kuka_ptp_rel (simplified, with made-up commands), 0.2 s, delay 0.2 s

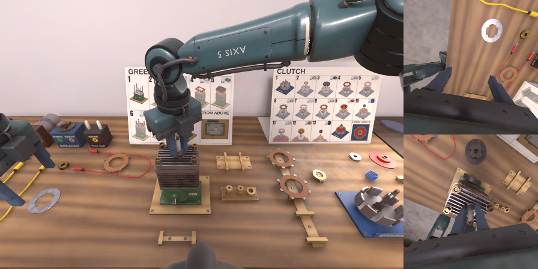R joints 117 2 -110 86 -62 75 35, 425 56 201, 1 0 -100, 65 -76 0, 20. L joints 120 83 -112 123 -83 95 -51, 346 361 185, 0 0 -100, 100 -1 0, 84. Torso joints 369. Base. Head 0 40. Camera 115 0 507, 77 0 -64, 0 -100 0

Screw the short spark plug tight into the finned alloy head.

R: PTP_REL {A1 3.39, A2 -1.27, A3 -4.03, A4 0.29, A5 4.65, A6 -3.42, A7 20.91}
R: GRIP(13.9)
L: PTP_REL {A1 0.07, A2 -0.04, A3 0.06, A4 0.00, A5 0.08, A6 0.10, A7 0.05}
